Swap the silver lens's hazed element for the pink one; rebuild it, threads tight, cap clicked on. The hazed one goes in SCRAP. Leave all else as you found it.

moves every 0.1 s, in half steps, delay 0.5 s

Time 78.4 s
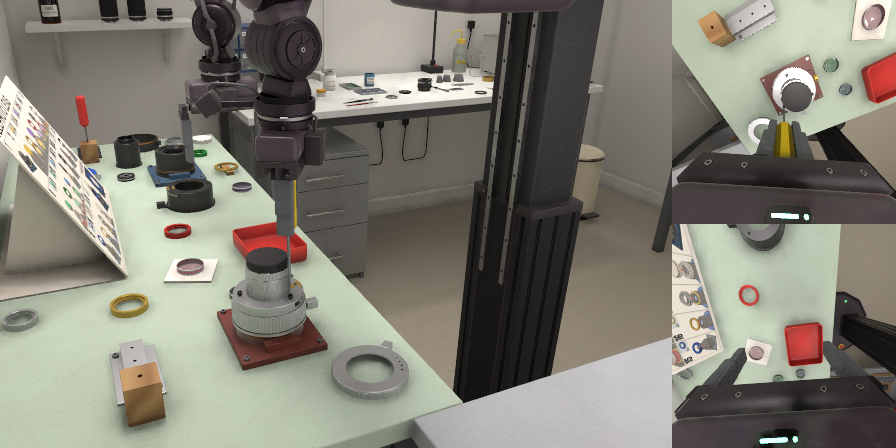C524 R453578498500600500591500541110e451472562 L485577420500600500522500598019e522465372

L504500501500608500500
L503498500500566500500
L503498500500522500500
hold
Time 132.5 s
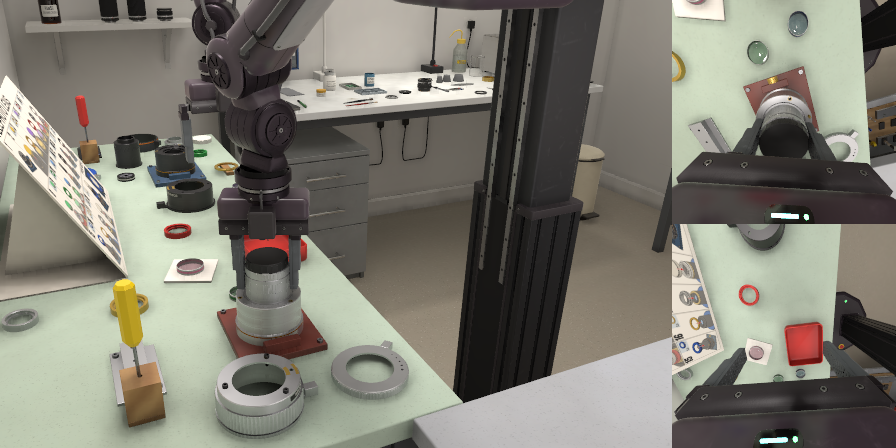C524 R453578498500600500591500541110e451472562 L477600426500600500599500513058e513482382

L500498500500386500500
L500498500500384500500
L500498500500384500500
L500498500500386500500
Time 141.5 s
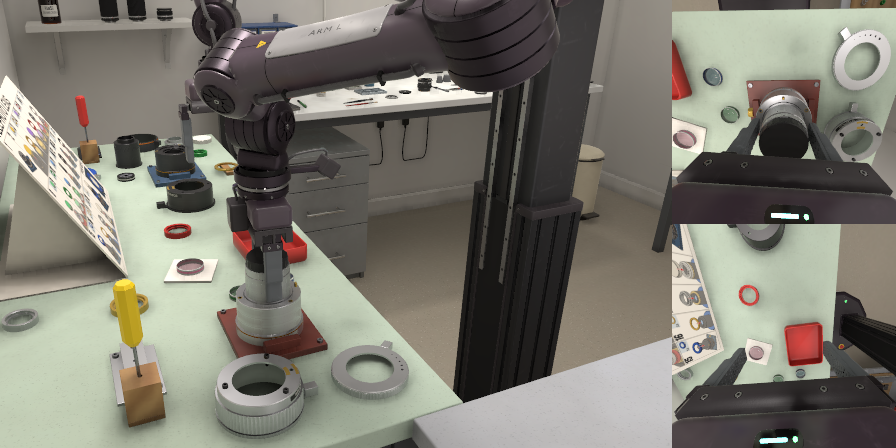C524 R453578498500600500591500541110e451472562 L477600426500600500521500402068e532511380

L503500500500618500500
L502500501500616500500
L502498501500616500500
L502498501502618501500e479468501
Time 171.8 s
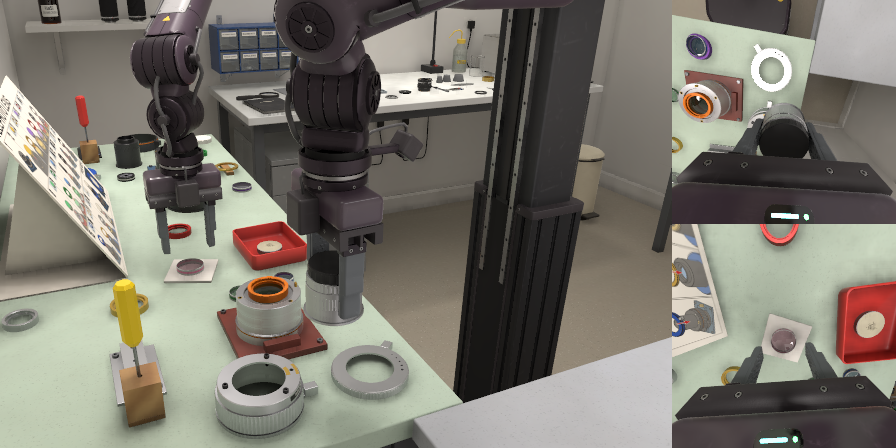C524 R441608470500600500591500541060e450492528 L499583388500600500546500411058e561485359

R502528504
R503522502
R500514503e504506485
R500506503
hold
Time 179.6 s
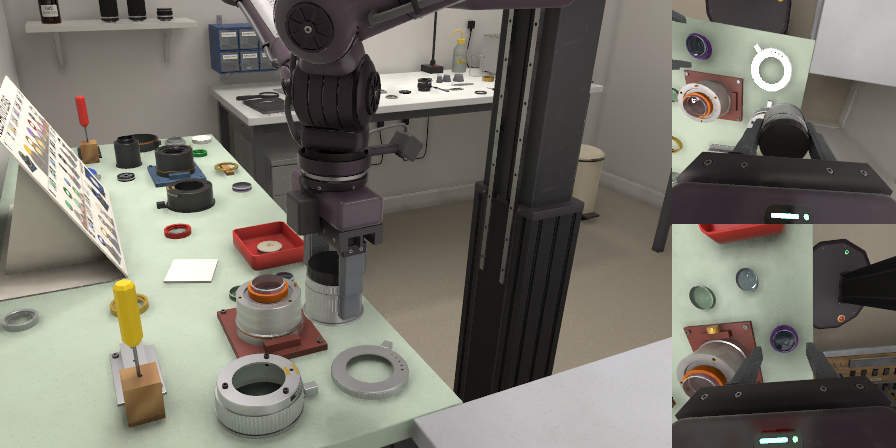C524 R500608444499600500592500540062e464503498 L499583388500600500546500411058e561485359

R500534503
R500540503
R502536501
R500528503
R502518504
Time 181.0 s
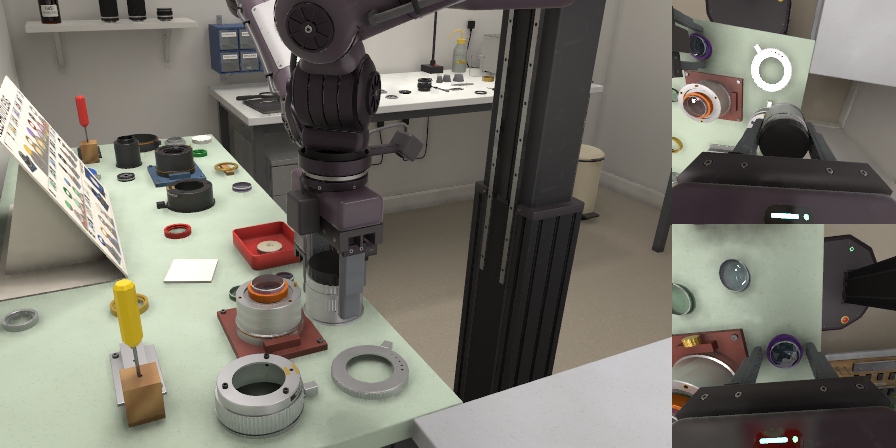C524 R500619444500600500592500540062e468508497 L499583388500600500546500411058e561485359

hold
hold
R503482502
R503460502
R500436503
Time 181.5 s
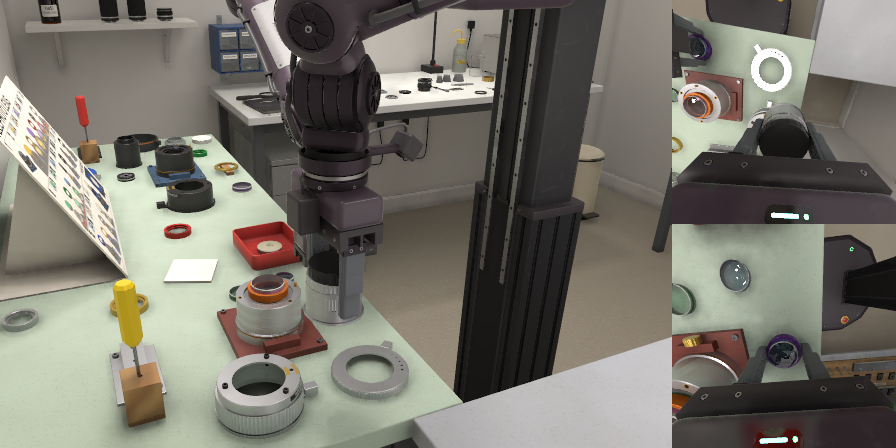C524 R500619444500600500592500540049e468508497 L499583388500600500546500411058e561485359

R500420503e475460503
R500414503e474454500
R498418499e479458501
R487430490e486464499
R472444481e489466494
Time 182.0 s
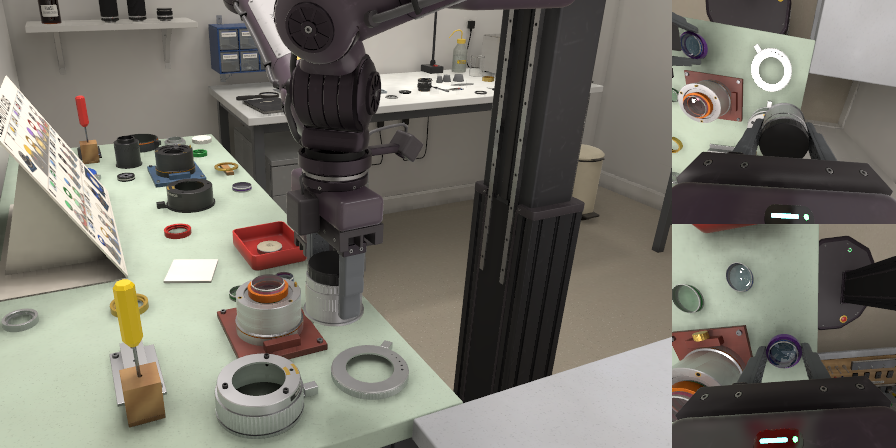C524 R500613444500600500592500540049e467506498 L499583388500600500546500411058e561485359

R455466467
R443486456
R440494453
R445498454
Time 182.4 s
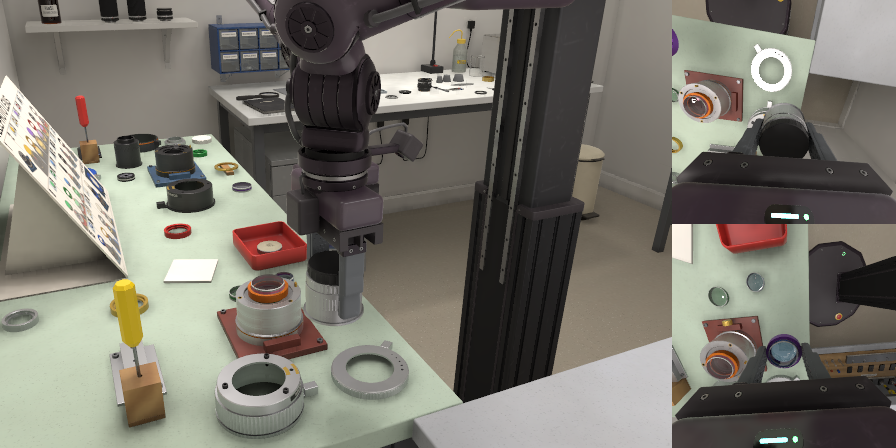C524 R499595444500600500592501540049e461497499 L499583388500600500546500411058e561485359

R451500462
R464500472
R477506484
R489514494
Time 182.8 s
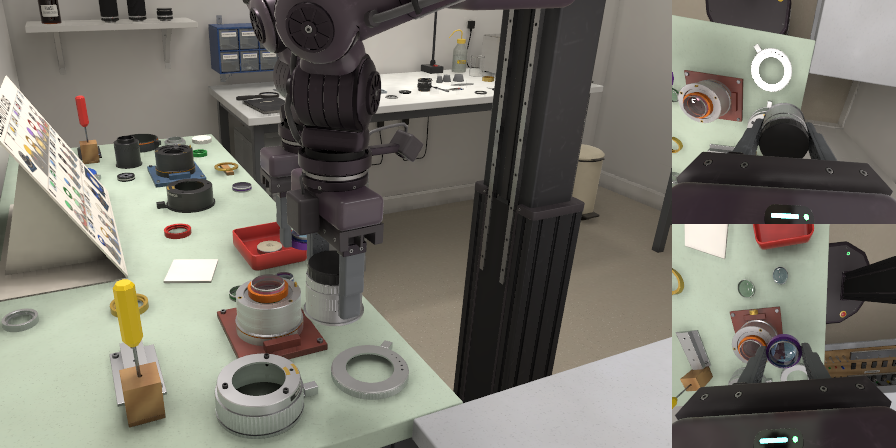C524 R489589435500600501592500540049e460491497 L499583388500600500546500411058e561485359

R496510499
R499502502
R502498504
hold
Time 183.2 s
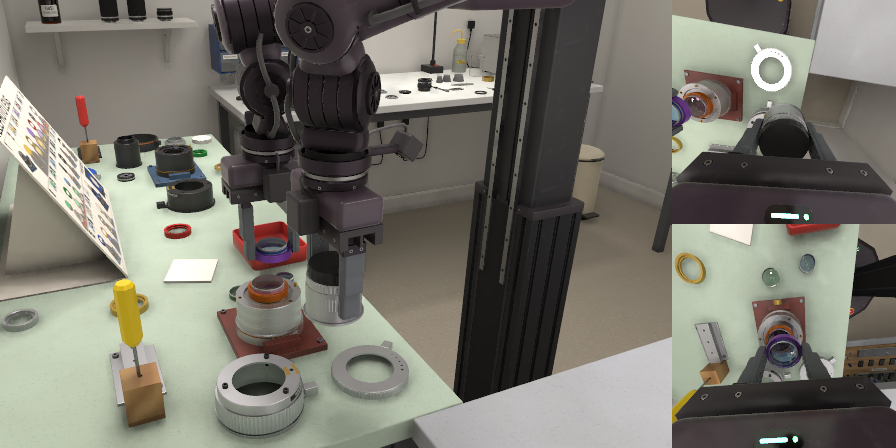C524 R479589427500600500592500540049e462490493 L499583388500600500546500411058e561485359

R502500504
R502514504
R502528504
R503528502
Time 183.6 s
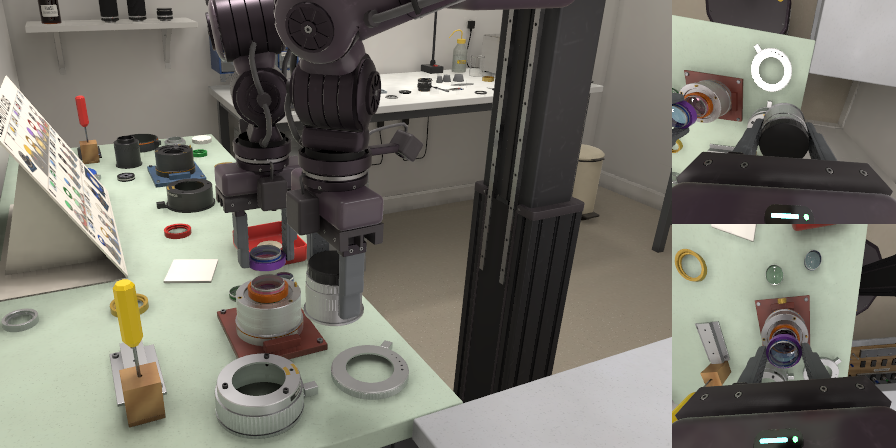C524 R477591426500600500592500540049e463491492 L499583388500600500546500411058e561485359

R503520502
R500514503
R500510503
R502506504
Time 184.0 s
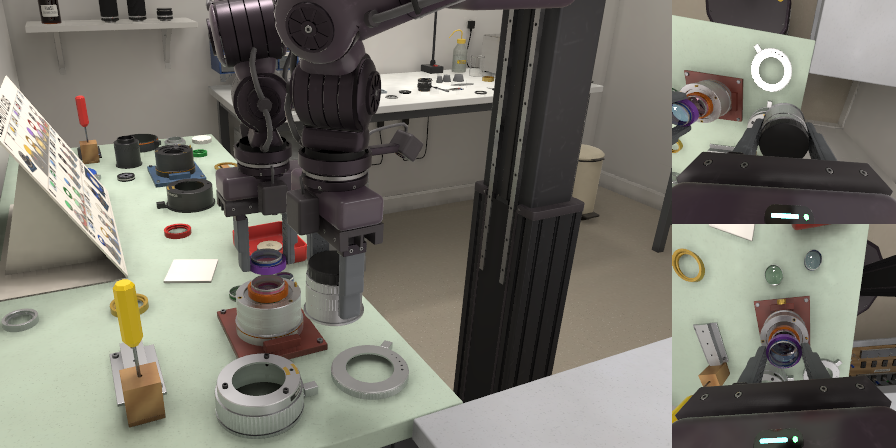C524 R478593426500600500592500540049e464492492 L499583388500600500546500411058e561485359

R502504504
hold
hold
R502500504500500500513
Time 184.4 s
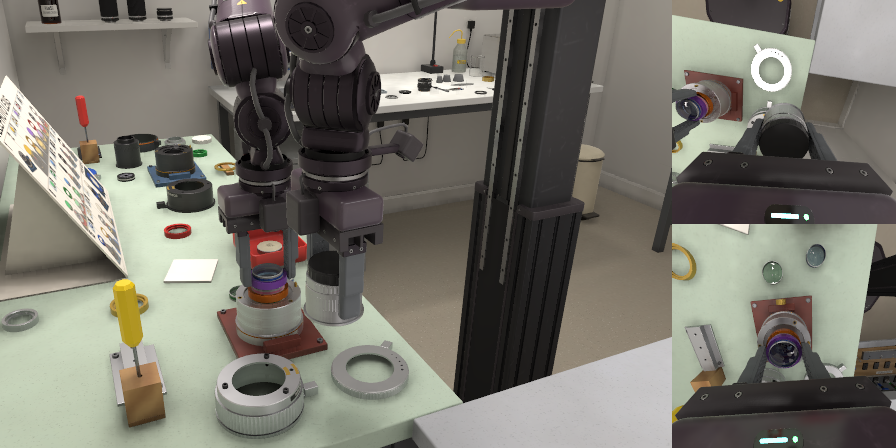C524 R478598426500600500592500540049e466495491 L499583388500600500546500411058e561485359

hold
hold
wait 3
R500494503
R500478503e496484499
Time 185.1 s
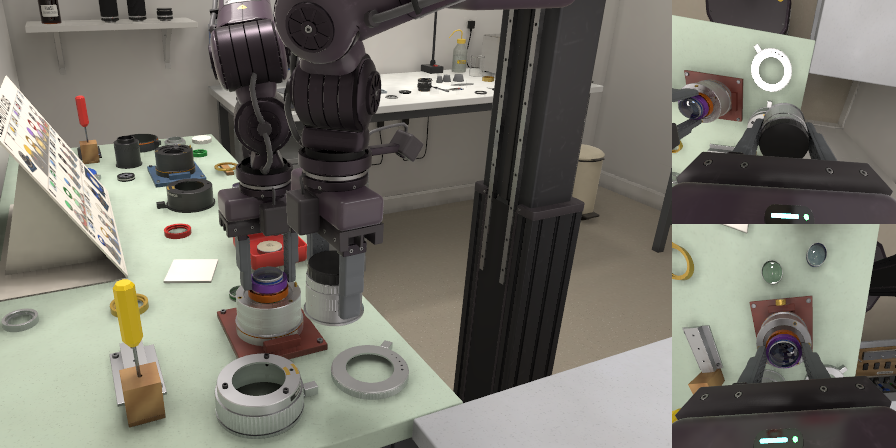C524 R478599426500600500592500540049e466495491 L499583388500600500546500411058e561485359

R500460503e490474500
R498452509
R498456516
R491468531
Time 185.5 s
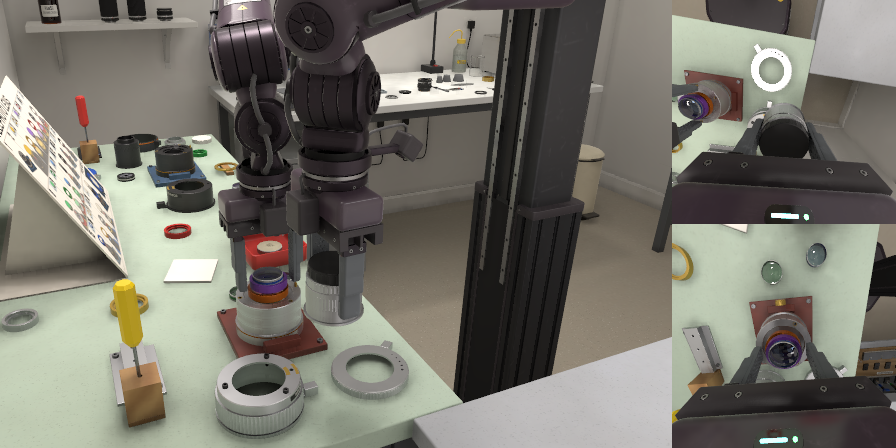C524 R478599426500600500592500540062e466495491 L499583388500600500546500411058e561485359

R483480550 L501496506500502500500
R476486573 L492496519500510500500
R470484591 L480496538500520500500
R464482604e457476593 L471496556500530500500
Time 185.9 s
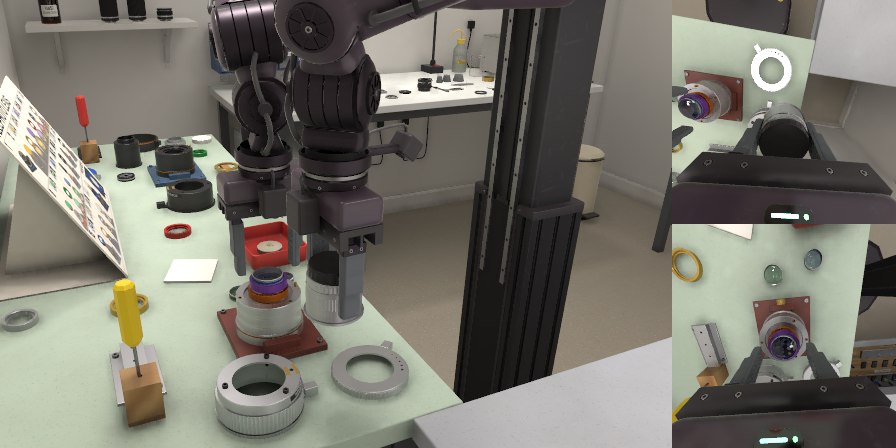C524 R478592427500600500592500540062e463491492 L499583388500600500546500411058e561485359

R461480612e464472601 L464496568500536500500e432508515
R459480613e473474606 L460498573499540502500
R462480613e482474610 L458496576499542502500
R465480610e492476611 L461496576500542500500
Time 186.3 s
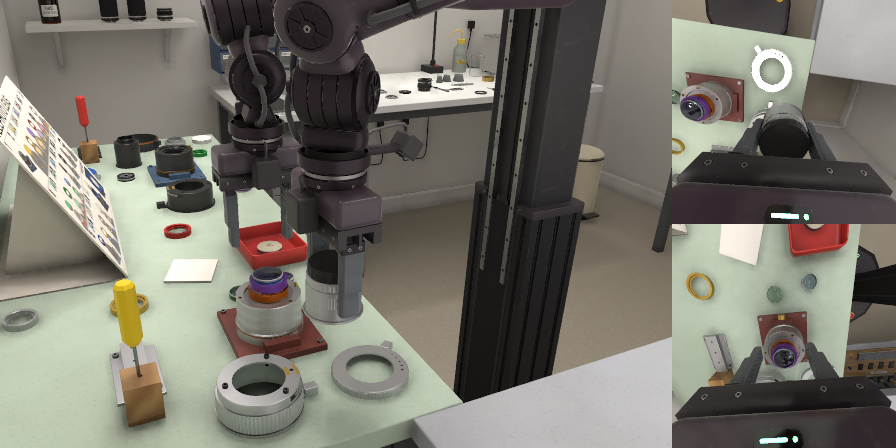C524 R474587437500600500592500540062e456488502 L499583389500600500543500410058e560485359

R466482605e503476604 L462496572500542500500e419496535
R467484594e510476591 L467496565500538500500e426490536
R471486582 L471498556500532500500e443498534
R478488567 L478506544500526500500e457506529
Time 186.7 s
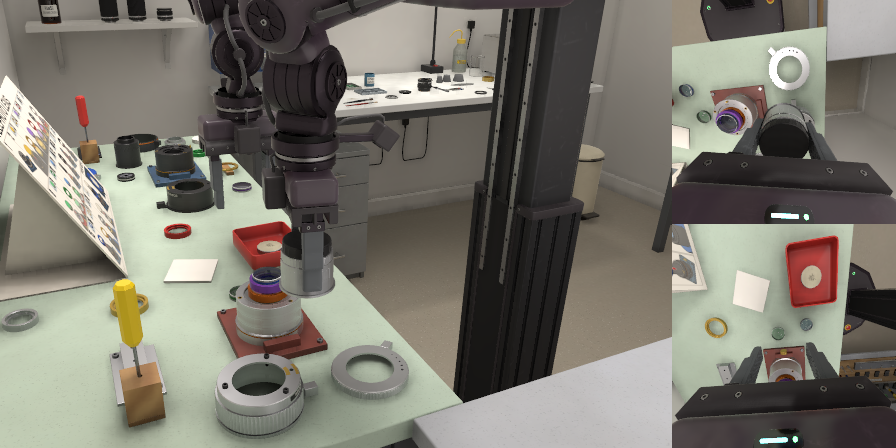C524 R465583461500600500592501540062e448482525 L490582403500600500518500402058e546487362

R485490552 L485512532502522501500
R489492537 L492516517502516501500
R494494523 L498516506500510500500
R499496512 L502510501499506502500
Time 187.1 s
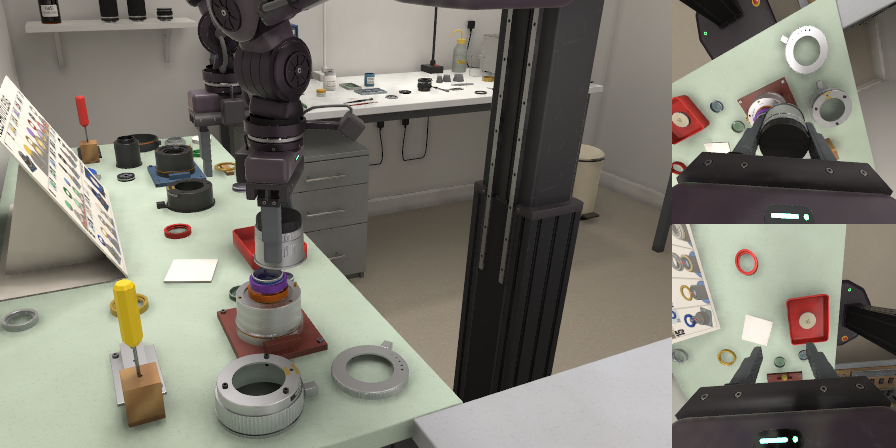C524 R457579484500600500592500540062e448477549 L482582419500600500486500401058e530487369

L503502500
hold
hold
hold
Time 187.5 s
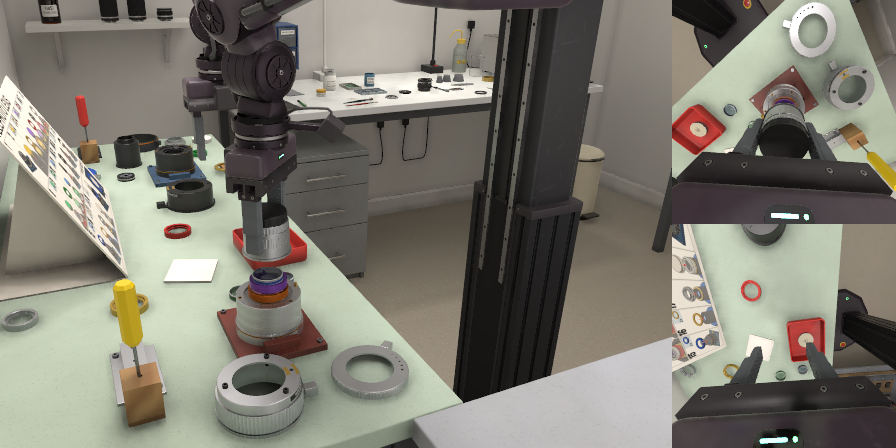C524 R452577496500600500592500540062e451474562 L477585426500600500469500405058e523489374

hold
hold
R502498497 L504498498
hold
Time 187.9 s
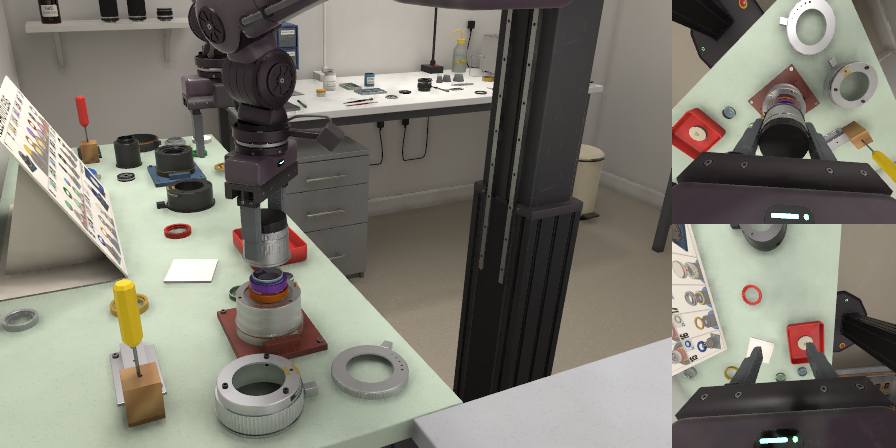C524 R452577497500600500592500540062e452474563 L477586426500600500466500406058e523490375

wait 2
L503514500
L503530500
L503532500
L502528501
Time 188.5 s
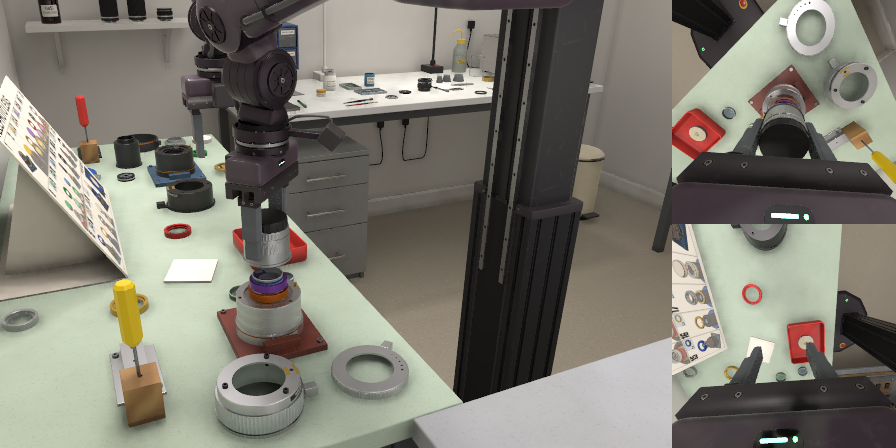C524 R452576497500600500592500540062e451474563 L477586426500600500467500406058e523490375

L500520500
L503514500
L503512500
L503512500
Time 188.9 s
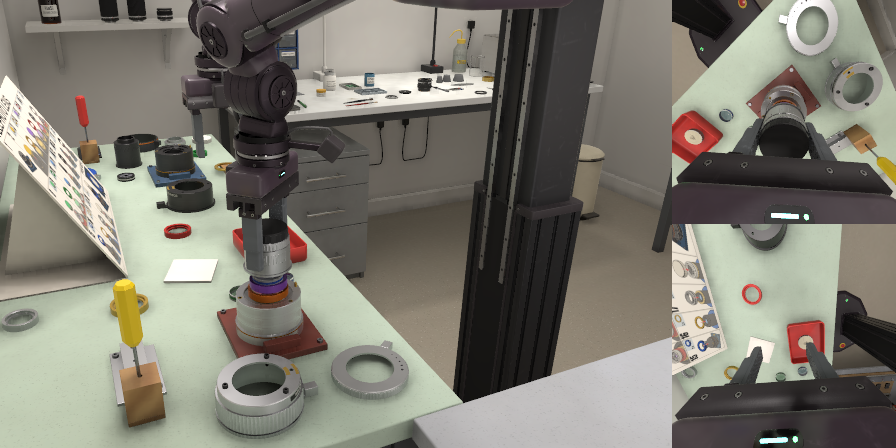C524 R452577497500600500592500540062e451474563 L478591426500600500467500406058e523491375

L503512500
L503512500
L503512500
L503510500
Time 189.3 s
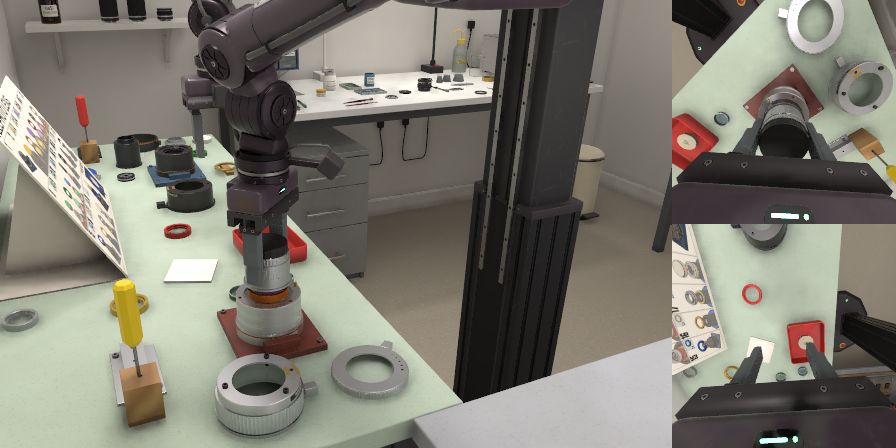C524 R452577497500600500592500540062e451474563 L478595426500600500466500406058e523494376

L502504501
L503500500
hold
hold
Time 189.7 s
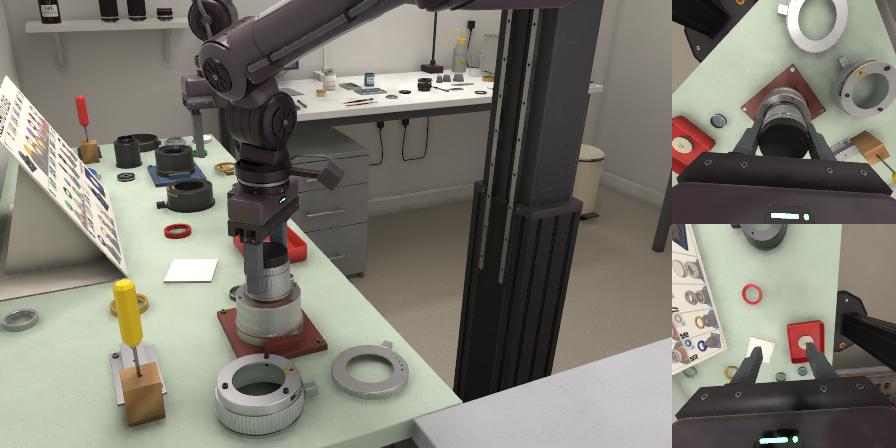C524 R452577497500600500592500540062e451474563 L477599426500600500467500406058e523496377

L503500500500550500500e486482504
L503500500500600500500
L503500500500614500500
L503500500500616500500e475470509
L503500500500618500500
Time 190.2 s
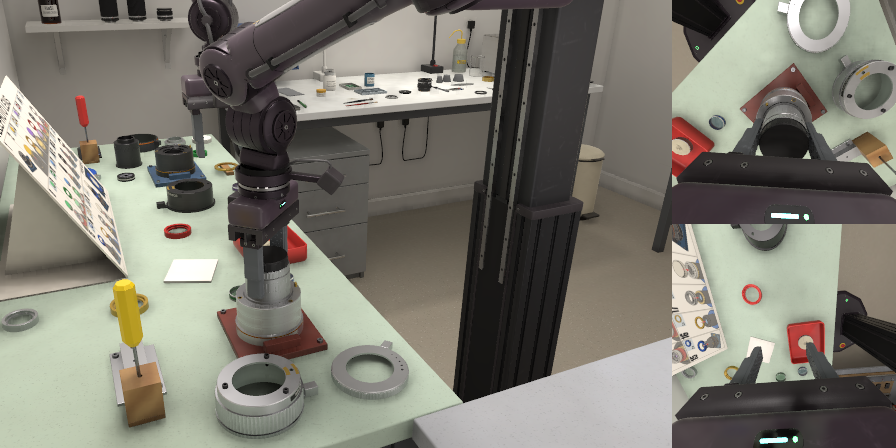C524 R452576497500600500592500540062e451474563 L477600426500600500466500406058e523496378

L503500500500616500500
L503500500500616500500e475468516
L503500500500616500500
L501500498500616500500e482478514
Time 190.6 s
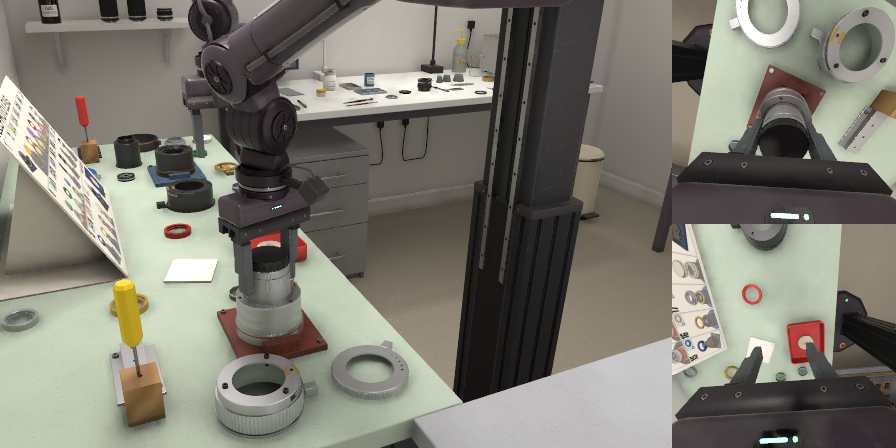C524 R452577497500600500592500540062e451474563 L477600426500600500420500441058e520492378

L501500498500618500500e491492508
L501500498500618500500e498502503
L501500498500616500500e498502503
L501500498500616500500e498502503
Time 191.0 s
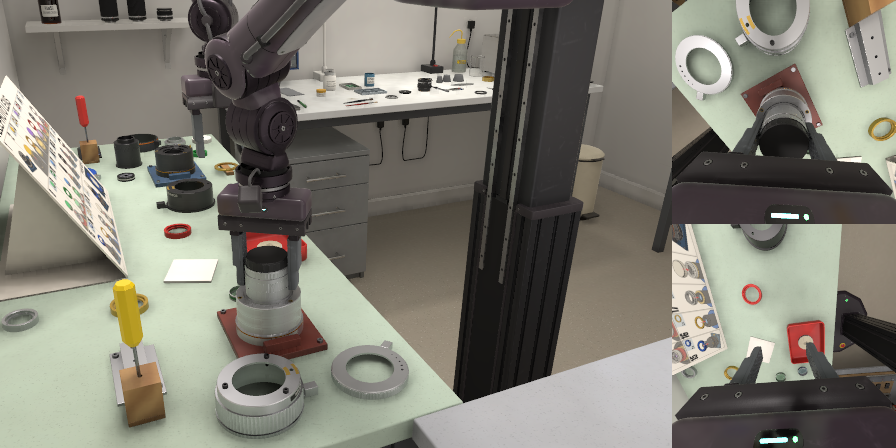C524 R452576497500600500592500540062e451474563 L477600426500600500404500526058e515484380

L501500498499616502500e499504502
L501500498499616502500e498502503
L501500498500616500500e498500503
L501500498500618500500e499500502
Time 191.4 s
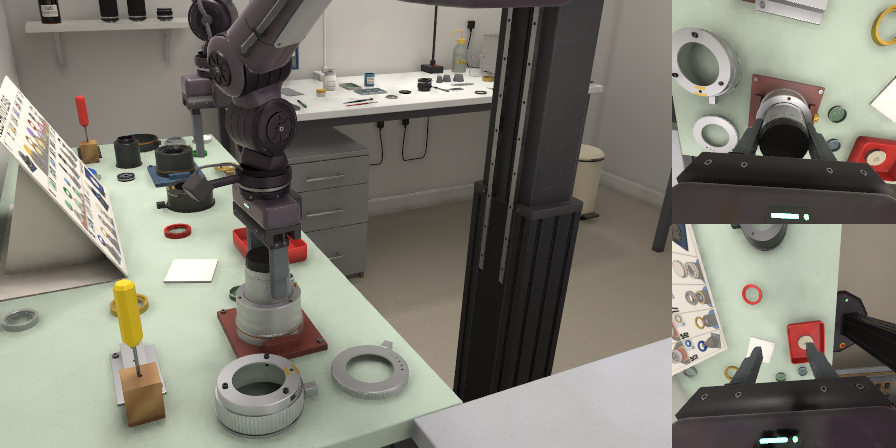C524 R452577497500600500592500540062e451474563 L478600426500600500461500592058e513481382

L503500500502618501500e499504502
L503500500502616501500e499502502
L503500500502616501500e498500503
L503500500502618501500
